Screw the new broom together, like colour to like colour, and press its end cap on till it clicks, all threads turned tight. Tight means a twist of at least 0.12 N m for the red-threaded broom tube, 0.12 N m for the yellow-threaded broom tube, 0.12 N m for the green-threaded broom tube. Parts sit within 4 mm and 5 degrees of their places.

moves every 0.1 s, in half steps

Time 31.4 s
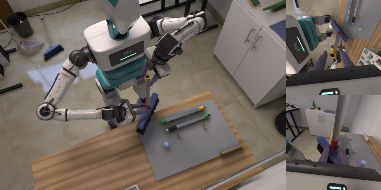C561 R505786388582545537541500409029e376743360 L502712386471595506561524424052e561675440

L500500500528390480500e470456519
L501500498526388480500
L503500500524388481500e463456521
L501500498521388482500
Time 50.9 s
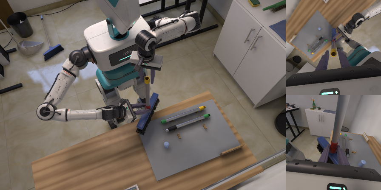C561 R506786388581545537541500409029e376743360 L503714386501600501403501523037e551671436

L500498500498390499500e489474519
L500500500498390499500e487472521
L500500500500390500500
L500500500500390500500e483474520
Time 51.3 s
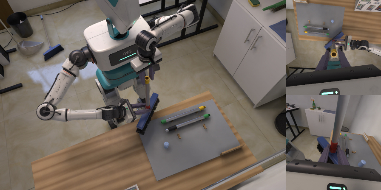C561 R505786388581545537541500409029e376743360 L503714386501600501418502443037e549666440

L500500500498390499500
L497498500498390499500e477472523
L498500499498390499500
L500500500498390499500e476476521
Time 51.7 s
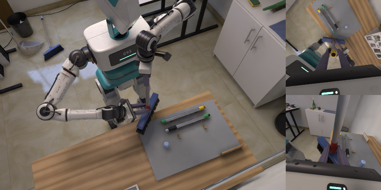C561 R505786388581545537541500409029e377743360 L502714386501600501498501400037e544660445

L500500500500392500500e484486512
L500498500500392500500e495496503
L501500498500390497500e499498502
L500500500500390497500e499498502
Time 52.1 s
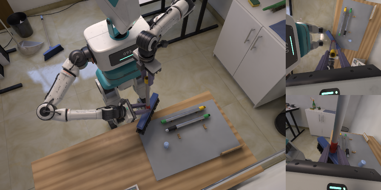C561 R506786388581545537541500409029e376743360 L503714386501600501573500432037e542658447

L499500502498390499500e502500501
L500500500498390499500e503502500
L500500500498390499500e500500500
L500500500500390500500e503500500
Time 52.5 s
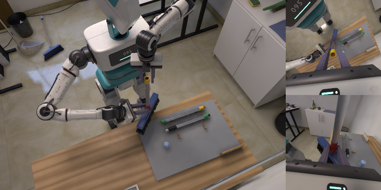C561 R506786388581545537541500409029e376743360 L502714386501600501600499508037e542658448

L500500500500390500500e503502500
L500500500498390499500e501502498
L500500500498390499500e501502498
L500500500498390499500e500498500
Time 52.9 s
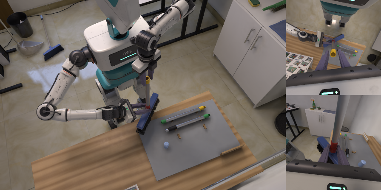C561 R505786388581545537541500409029e376743360 L502714386501600501560499580037e543658447

L500500500498390499500e499498502
L500500500498390499500e499500502
L500500500498390499500
L500500500500390500500e493494505
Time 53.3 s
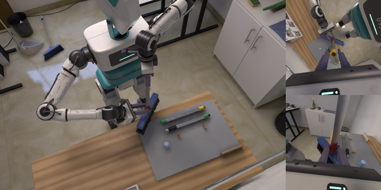C561 R506786388581545537541500409029e376743360 L503714386502600501491500600037e541657448

L499500502500392500500
L500500500498424499500
L500498500498468499500
hold
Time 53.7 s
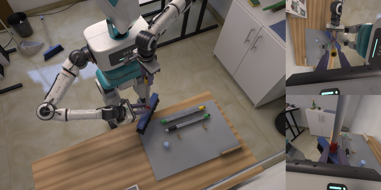C561 R505786388581545537541500409029e377743360 L503714386502600501440500580037e539656449

hold
L500500500500500500462
hold
hold
hold
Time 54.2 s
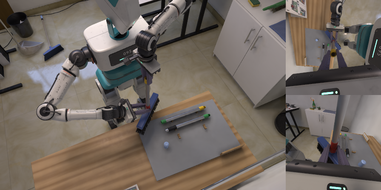C561 R505786388581545537541500409029e377743360 L503714386502600501440500580024e539656449

L500500500500502500500
L500500500500534500500
L500500500502578501500
L501502498502602501500e526522480
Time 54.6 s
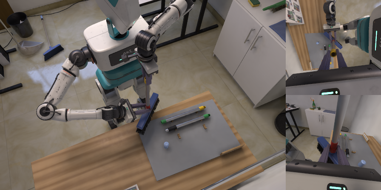C561 R505786388581545537541500409029e376743360 L502714386502600501456500590024e542658447

L501502498503608503500
L500500500503608503500
L500500500503608500500e517524478
L499502502503608500500
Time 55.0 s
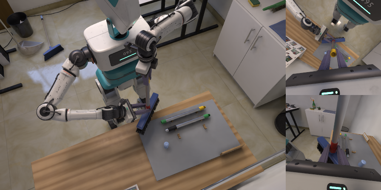C561 R506786388581545537541500409029e376743360 L503714385502600500545499589024e547663443

R500500500498500499500 L499502502504608501500e514526478
R500498500 L500502500504608501500
L500500500504608501500
L499500502504608501500e507524477
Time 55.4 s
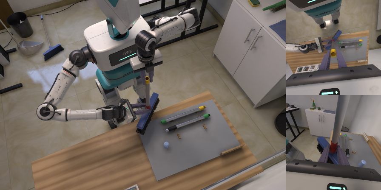C561 R506786388581545537541500409029e377743360 L502714385501600500596499528024e550669438

L499502502503608500500e499506492
L499502502503610500500e497502497
L500502503504610498500e497500497
L502502501504608498500e496498499
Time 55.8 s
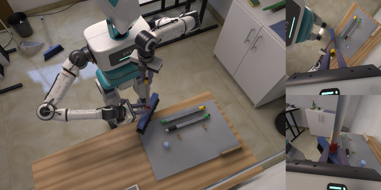C561 R506786388581545537541500409029e377743360 L502714385501600500585499447024e551671437

L502502501503608500500e497500497
L500502500501608498500e497500500
L499500502501608498500e500504494
L500502503503610500500e500502497
